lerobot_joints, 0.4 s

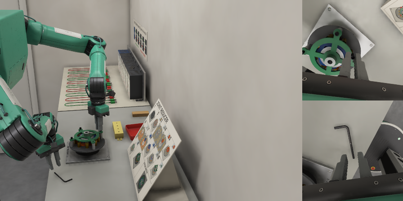R joints 54 47 -112 131 31 -71 151, 292 -159 62, 10 9 -99, -78 -61 -13, 22. L joints 72 24 -102 107 -112 77 125, 464 37 137, 0 0 -100, 61 -79 0, 8. Torso joints 817. Base. Camera 609 -1414 843, 6 93 -37, 100 -6 1
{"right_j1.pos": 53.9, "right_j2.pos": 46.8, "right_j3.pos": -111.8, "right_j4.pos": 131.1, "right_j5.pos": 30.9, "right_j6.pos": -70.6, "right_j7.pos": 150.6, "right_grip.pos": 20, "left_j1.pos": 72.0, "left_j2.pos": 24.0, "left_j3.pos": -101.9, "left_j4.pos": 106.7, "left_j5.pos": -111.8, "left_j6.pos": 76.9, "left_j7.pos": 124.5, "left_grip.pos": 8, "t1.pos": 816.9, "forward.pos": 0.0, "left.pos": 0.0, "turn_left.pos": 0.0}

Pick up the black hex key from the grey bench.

{"right_j1.pos": 53.9, "right_j2.pos": 46.7, "right_j3.pos": -111.8, "right_j4.pos": 131.0, "right_j5.pos": 30.9, "right_j6.pos": -70.6, "right_j7.pos": 150.6, "right_grip.pos": 20, "left_j1.pos": 67.4, "left_j2.pos": 18.3, "left_j3.pos": -99.6, "left_j4.pos": 105.2, "left_j5.pos": -115.3, "left_j6.pos": 80.2, "left_j7.pos": 152.4, "left_grip.pos": 0, "t1.pos": 817.4, "forward.pos": 0.0, "left.pos": 0.0, "turn_left.pos": 0.0}
